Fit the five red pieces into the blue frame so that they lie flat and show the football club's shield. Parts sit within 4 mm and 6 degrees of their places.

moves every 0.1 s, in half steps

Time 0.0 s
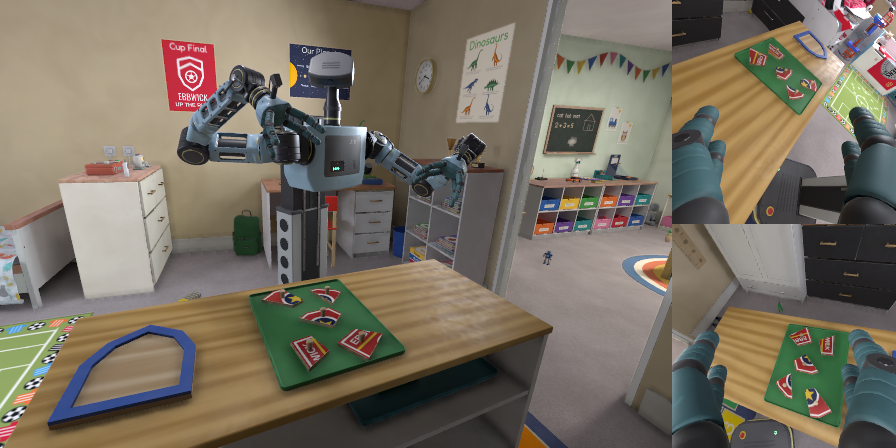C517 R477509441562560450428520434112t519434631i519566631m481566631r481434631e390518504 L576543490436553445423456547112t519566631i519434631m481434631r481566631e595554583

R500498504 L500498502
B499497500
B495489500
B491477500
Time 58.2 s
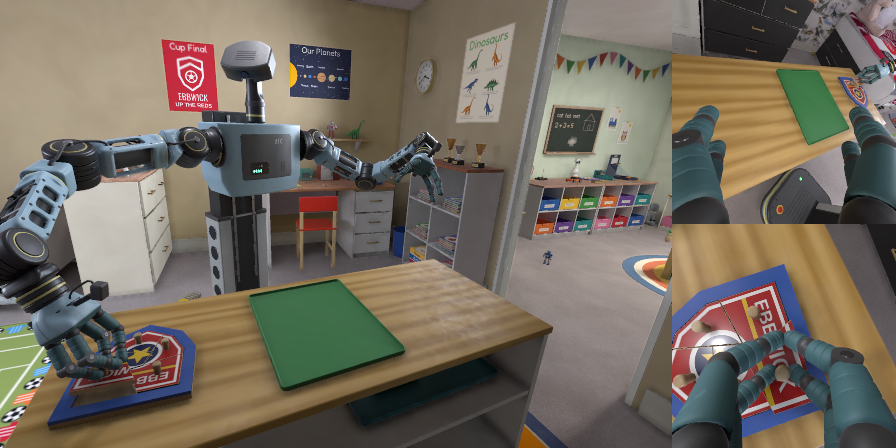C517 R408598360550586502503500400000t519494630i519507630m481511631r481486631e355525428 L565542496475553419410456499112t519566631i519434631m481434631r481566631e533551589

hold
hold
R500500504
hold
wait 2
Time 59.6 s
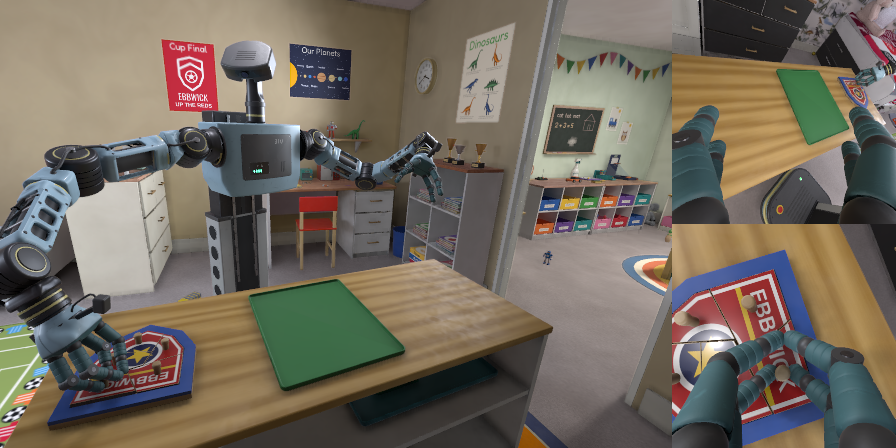C517 R408604360550587501504499400000t519494630i519507630m481511631r481486631e357528427 L565542496475553419410456499112t519566631i519434631m481434631r481566631e533551589

hold
R500504502
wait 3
Rt500498500i500500499m500497499r500503499
Rt500493501i500506501m500503500r500499500
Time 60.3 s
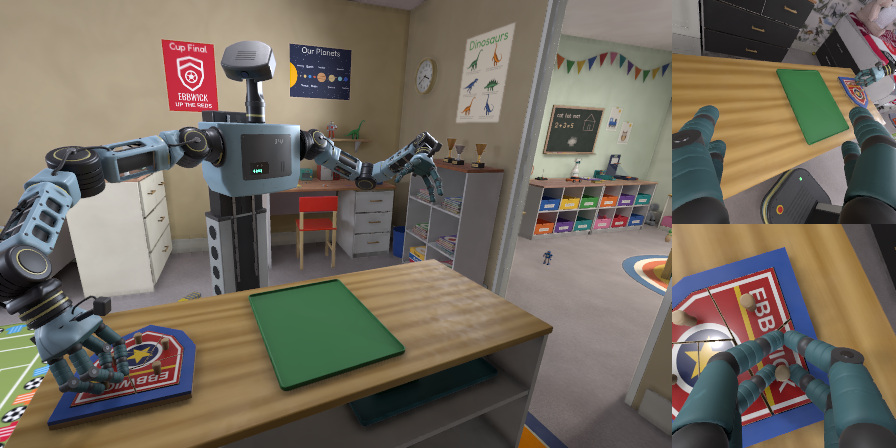C517 R408605360550587501504499400000t519493630i519507630m481511631r481486631e357529427 L565543496475553419410456499112t519566631i519434631m481434631r481566631e533551589

Rt500489501i500511501m500507500r500496500
Rm500508500r500495500
Rt500494500m500507500
Rm500506500r500496501
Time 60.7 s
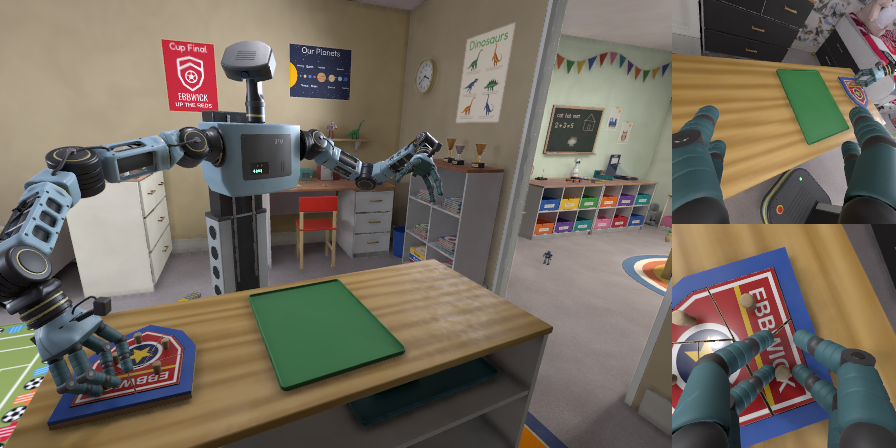C517 R408605360550587501504499400018t519483631i519517631m481517631r481484630e357529427 L565543496475553419410456499112t519566631i519434631m481434631r481566631e533551589

Rr500496501
R498496502t500497500i500504500m500507500r500493501
R500488504t500497500m500504500r500492501
R499474506m500501500
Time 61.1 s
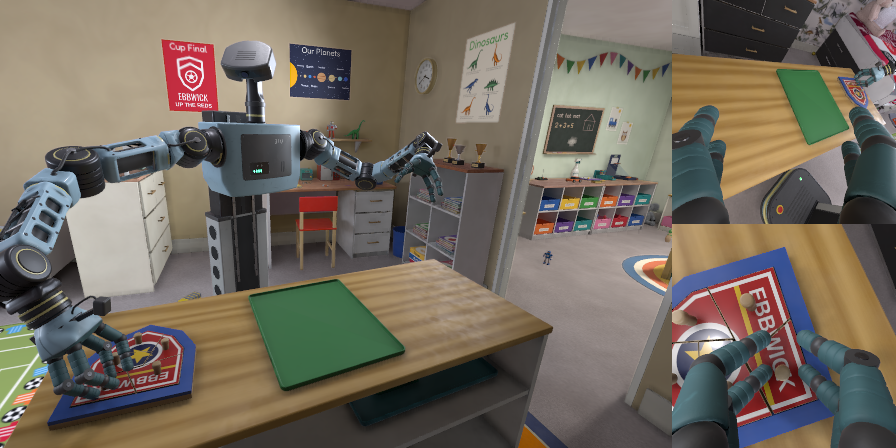C517 R408604360550587501504499400022t519481631i519519631m481522631r481480631e357529427 L565543496475553419410456499112t519566631i519434631m481434631r481566631e533551589

R499452510500502500500r500498500
R496430518500506500500t500494500i500506500m500504500r500496500
R497408534500514500500t500488500i500512500m500511500r500491500
R495392552500522498500e454382542
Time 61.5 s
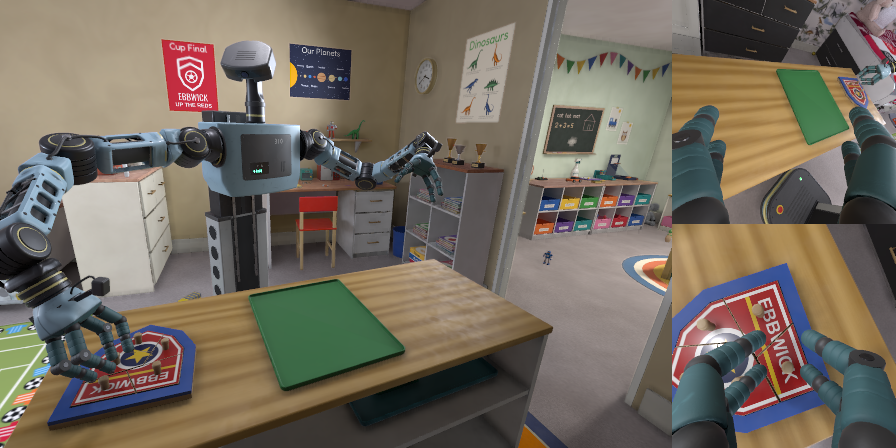C517 R407595362550587499501499400035t519474631i519525632m481526631r481474631e353520429 L565542496475553419410456499112t519566631i519434631m481434631r481566631e533551590

R495386572500532498500e452364562
R492388586500538498500
R490404585502538498500
R491418577502532498500
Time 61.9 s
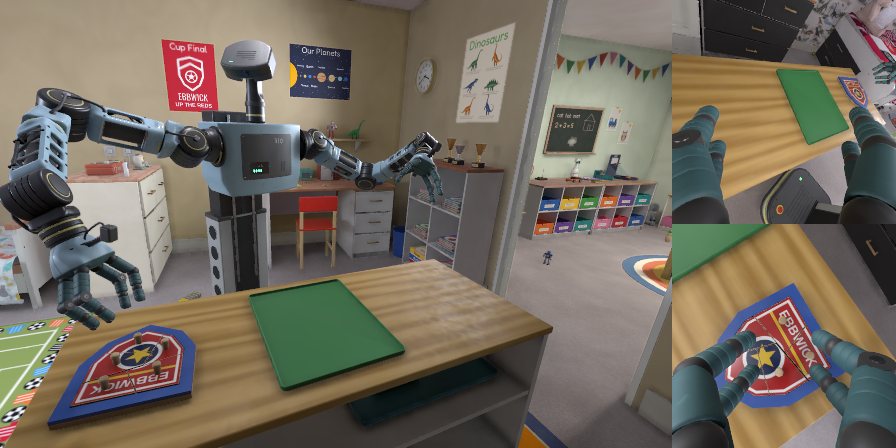C517 R407579372549587490484498401049t519468631i519532631m481533631r481468631e345497441 L565542496475553419410456499112t519566631i519434631m481434631r481566631e533550589

R495438558502524498500
R496452538502516498500
R498470520
hold
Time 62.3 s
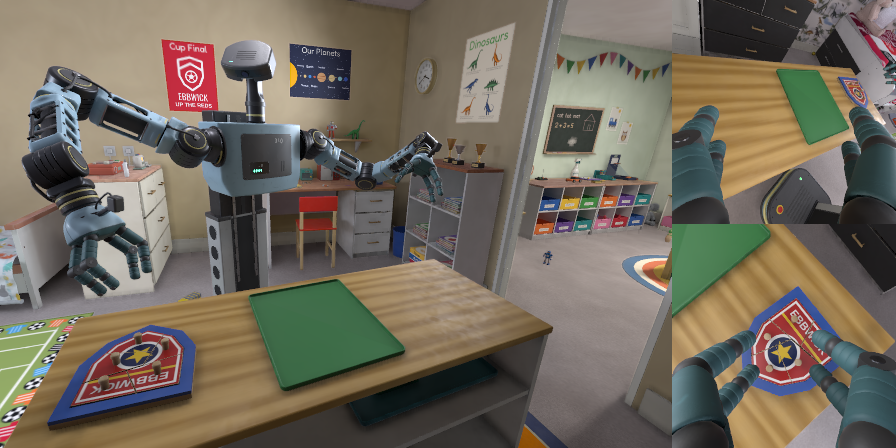C517 R406568381548586484470499405049t519467631i519533631m481533631r481468631e344487449 L565543496475553419410456499112t519566631i519434631m481434631r481566631e533550589

R500494504
R500498502500500500500
hold
hold
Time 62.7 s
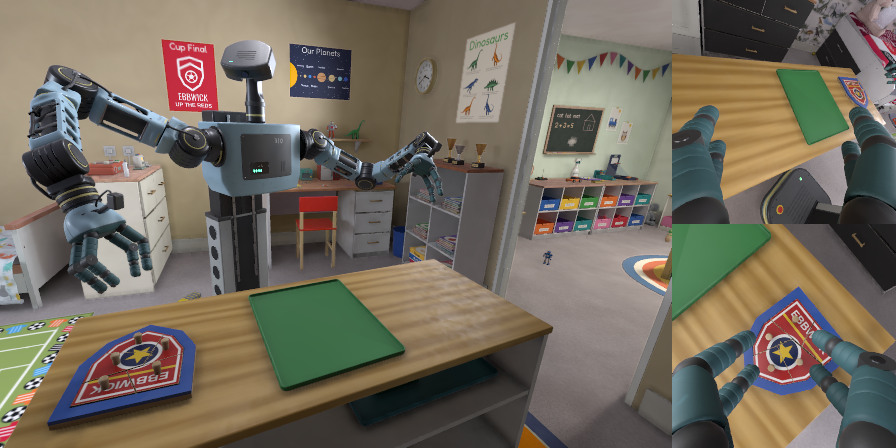C517 R406567381548586484470499405049t519467631i519533631m481533631r481468631e344487450 L565542496475553419410456499112t519566631i519434631m481434631r481566631e533550589

hold
R498498502
hold
hold
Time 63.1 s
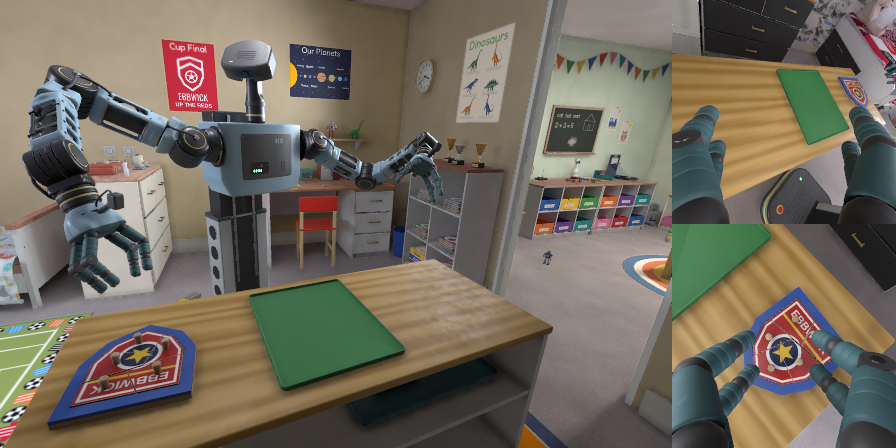C517 R406567381548586484470499405049t519467631i519533631m481533631r481468631e344487450 L565543496475553419410456499112t519566631i519434631m481434631r481566631e533550589

done
